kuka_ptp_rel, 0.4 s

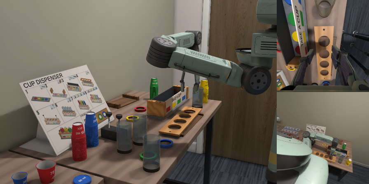R joints -34 105 75 129 69 95 -6, 519 -181 136, 1 6 -100, -100 2 -1, 53. Torso joints 617. Base. Camera 125 1189 507, 42 -87 -26, -90 -44 -1

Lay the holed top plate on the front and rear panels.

PTP_REL {A1 -18.59, A2 -7.47, A3 1.53, A4 9.83, A5 5.93, A6 -1.57, A7 8.93}
GRIP(105.7)
